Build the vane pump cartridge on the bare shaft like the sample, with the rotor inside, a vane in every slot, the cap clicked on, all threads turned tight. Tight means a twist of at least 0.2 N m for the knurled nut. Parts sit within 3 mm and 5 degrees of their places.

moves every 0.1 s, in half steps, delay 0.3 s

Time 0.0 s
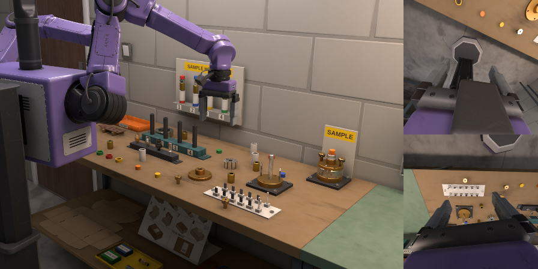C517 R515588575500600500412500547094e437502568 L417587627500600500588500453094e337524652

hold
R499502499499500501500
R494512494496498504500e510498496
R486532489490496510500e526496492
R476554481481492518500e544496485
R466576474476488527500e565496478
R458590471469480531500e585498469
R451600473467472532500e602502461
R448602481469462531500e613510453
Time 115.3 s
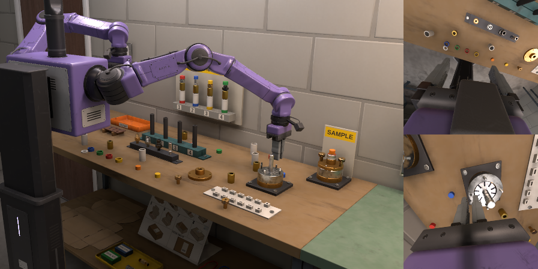C517 R573636626500600500435500424013e497543619 L416587695500600500586500448094e337524723

R378526516499508501500e436416529
R363542517500510500500e433424532
R357548517500510500500e435436533
R356550519500510500500
R356552519500510503500
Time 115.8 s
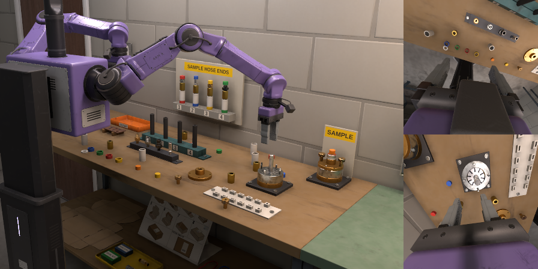C517 R564620628500600500434500425045e488526620 L416587695500600500586500448094e337524723

R357552520500510503500
R358554519500510503500
R358556519499510501500
R361560519500510500500e466488528
R368562517500510500500
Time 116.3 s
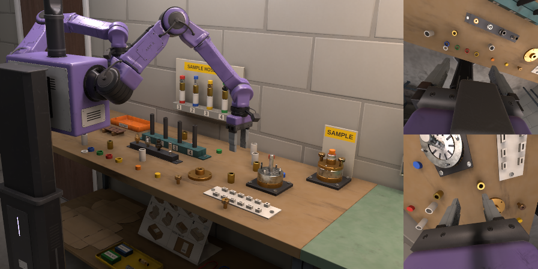C517 R534631633501600500429501430052e476515625 L416587695500600500586500448094e337524723

R390562513
R416558509
R450542507500502503500
hold
R490508501
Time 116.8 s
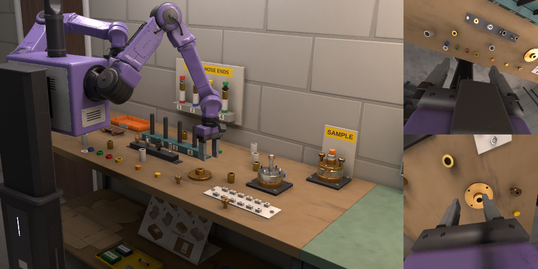C517 R508643637501600500424501435052e470513630 L416587695500600500586500448094e337524723

R496502501
hold
hold
R500516500
R501534501500502500500
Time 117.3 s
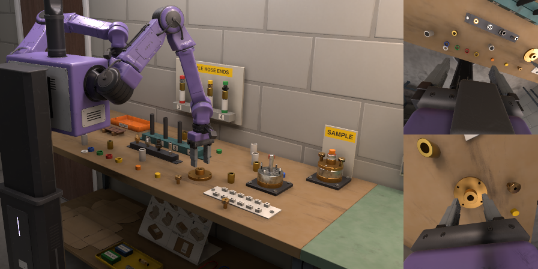C517 R502648638500600500424500435052e471515632 L416587695500600500586500448094e337524723

R500548503
R500550503
R500536503
hold
hold
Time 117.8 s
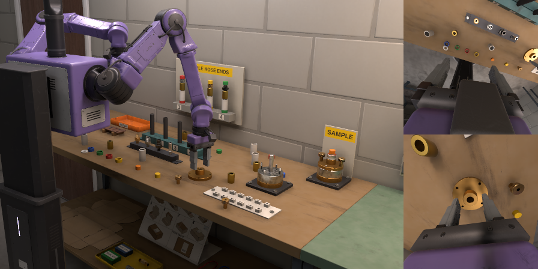C517 R502651638500600500423500436052e474518632 L416587695500600500586500448094e337524723

hold
hold
hold
R500500500500500500460
R500500500500500500460
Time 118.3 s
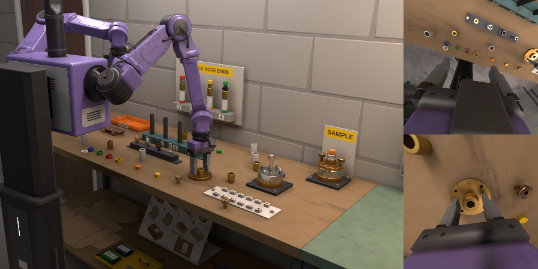C517 R502656638500600500423500436052e478521633 L416587695500600500586500448094e337524723

R499500499500500500460
R500500500500500500490
R500496500500500500490
R500476500500500500490
R501450499
R511414497501504499500
R523392492500508497500e427434488
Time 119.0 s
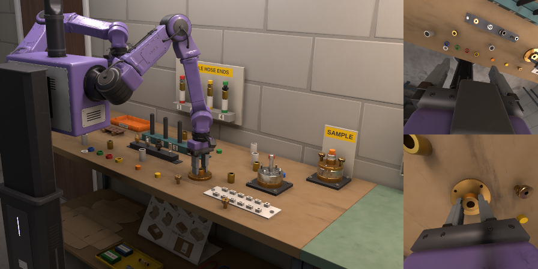C517 R502656638500600500423500436035e478521633 L416587695500600500586500448094e337524723

R552386485500516497500e439448487
R582400475500524500500e465470490
R608416470500530500500
R622428467500532500500
R628436464499534499500
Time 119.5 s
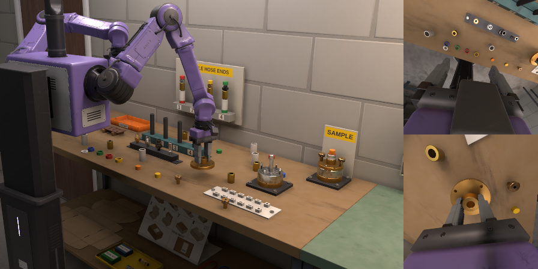C517 R505643637500600500421500439035e468512631 L416587695500600500586500448094e337524723

R626438463500534497500
R625440461500534497500
R625442461500536497500e548534489
R626444463499536499500
R628444464499536499500
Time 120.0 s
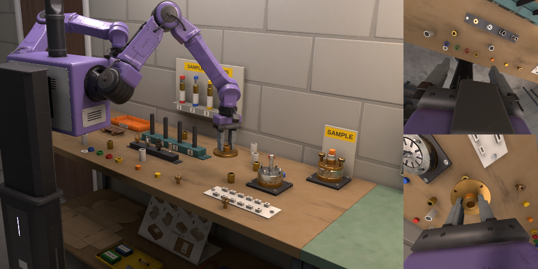C517 R528629631499600500410499457035e470512628 L416587695500600500586500448094e337524724

R628442464500534497500
R622446464500534497500
R596470470500524497500
R567500479
R535534490500506497500
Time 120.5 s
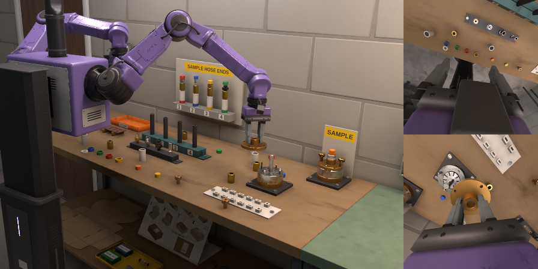C517 R553619623499600500402499480035e481520625 L416587695500600500586500448094e337524723

R516552499e527540504
R503552500
R499542501500500500500
R497522500
hold
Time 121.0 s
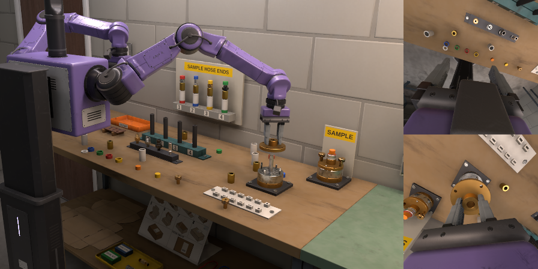C517 R566620619500600500400500491035e490530621 L416587695500600500586500448094e337524723

hold
hold
hold
hold
R499508499
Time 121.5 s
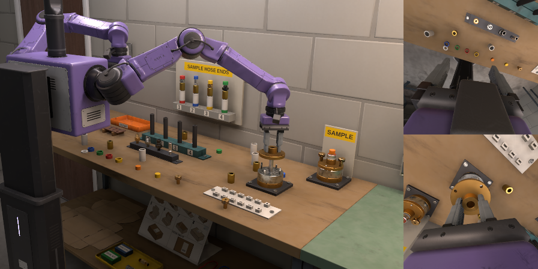C517 R566626619500600500400500491035e492533622 L416587695500600500586500448094e337524723

R499524499500498497500
R499538499
R499542499500496500500
R499536499
R499528499
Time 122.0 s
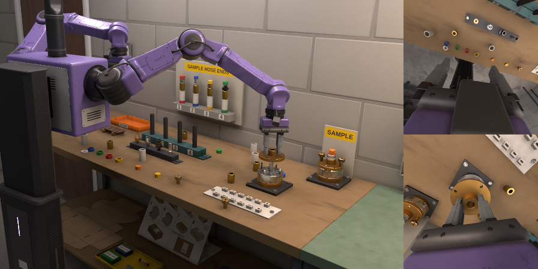C517 R566629619500600500400500491035e492534622 L416587695500600500586500448094e337524723

R499514499
hold
hold
hold
hold
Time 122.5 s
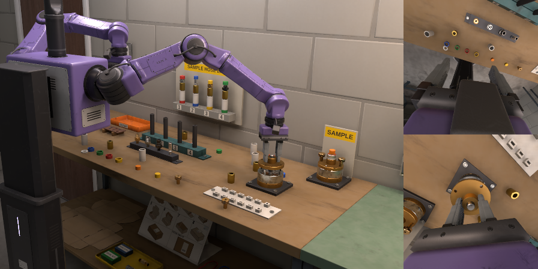C517 R566636619500600500401500490035e494538622 L416587695500600500586500448094e337524723

hold
R499500499
R499506499
R499508499
R500506500
hold
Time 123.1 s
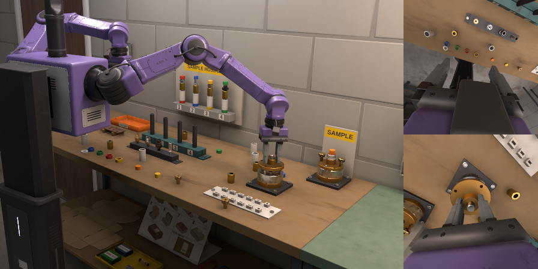C517 R566637619500600500401500490035e494538622 L416587695500600500586500448094e337524723

R497498500500502500500
hold
R497498497
R499498499500500500500
R500498497499498499500
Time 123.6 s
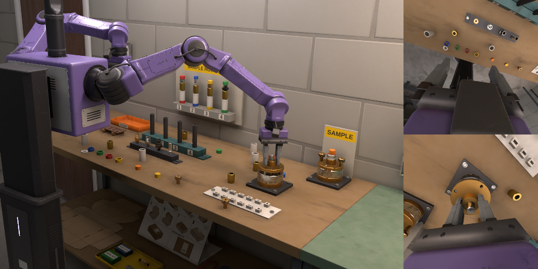C517 R566639619500600500401500490035e495540622 L416587695500600500586500448094e337524723

R500500497
R499500499499500499500
R499502499
hold
hold
R499498499
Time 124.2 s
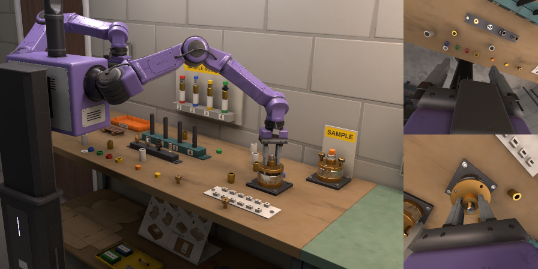C517 R566639619500600501400500490035e495540621 L416587695500600500586500448094e337524723

R499496499
hold
R499498499499498499500
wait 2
R499498499499500499500
R497498500499502499500
R499498501499504499500
hold
R500498500497500500500
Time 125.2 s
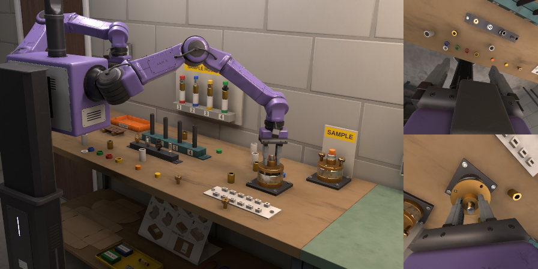C517 R566639619500600501401500490035e495539621 L416587695500600500586500448094e337524723

R500494500500496500500
R500490500500494500500
hold
R499490499500500500500
R499492499500502500500
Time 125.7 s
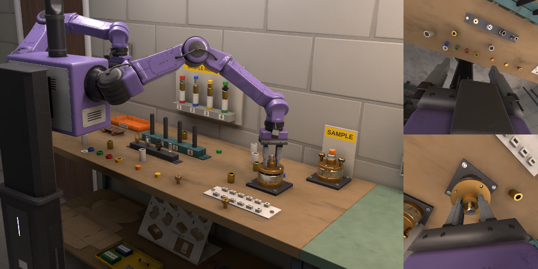C517 R566640619500600500400500491035e495540622 L416587695500600500586500448094e337524723

hold
R499494499
hold
R499494499499498499500
hold
hold
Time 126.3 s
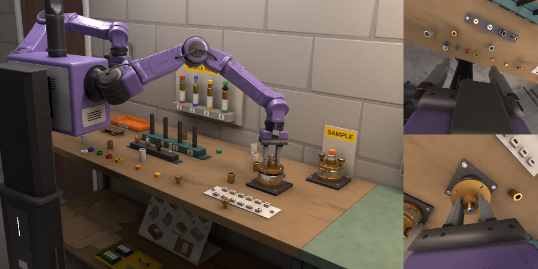C517 R566639619500600500400500491035e495540622 L416587695500600500586500448094e337524723

R497494500500500500500
hold
R499496499
R499502499
R499506499
R499506499
R499508499500500500510
